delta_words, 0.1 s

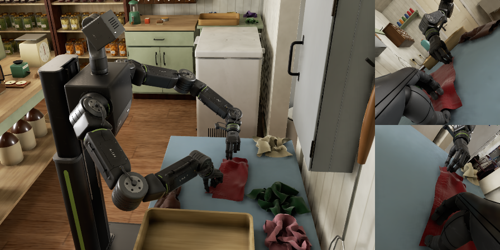R 65 900 1158, -1 100 -1, 59 1 81, 25, tips 12 20 104, 20 58 105, 5 58 105, -8 33 55, -18 33 50. L 160 894 1364, -6 90 -42, 12 43 90, 27, tips 13 -19 104, 20 -59 105, 5 -59 105, -8 -34 55, -18 -33 50. Base. Camera 1675, -1 47 88, 100 3 0

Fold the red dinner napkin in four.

R down 4 open 1t500500500i500500500m500500500r500501500l500500500 L left 2 down 1 near 8 close 4t500496500i500503500m500502500r500500500l500500499
